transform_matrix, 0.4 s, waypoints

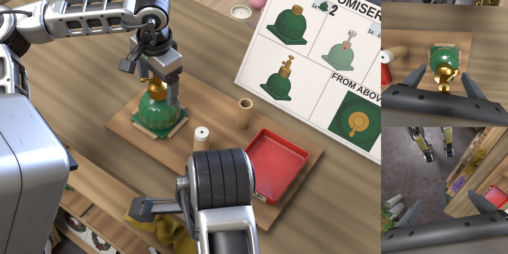R 341 19 261, 0 0 -100, 0 100 0, 110. L 317 474 121, 0 0 -100, -54 84 0, 86. Camera 267 -225 883, 11 60 -79, 99 -16 1
right matrix: -1.000 0.000 0.000 0.341 0.000 1.000 0.000 0.019 0.000 0.000 -1.000 0.261; gripper: 0.110
left matrix: -0.842 -0.539 0.001 0.317 -0.539 0.842 0.000 0.474 -0.001 0.000 -1.000 0.121; gripper: 0.086

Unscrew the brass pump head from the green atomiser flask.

right matrix: -1.000 -0.001 0.000 0.341 -0.001 1.000 0.000 0.019 0.000 0.000 -1.000 0.261
left matrix: -0.946 -0.324 0.001 0.317 -0.324 0.946 -0.001 0.473 -0.001 -0.001 -1.000 0.121
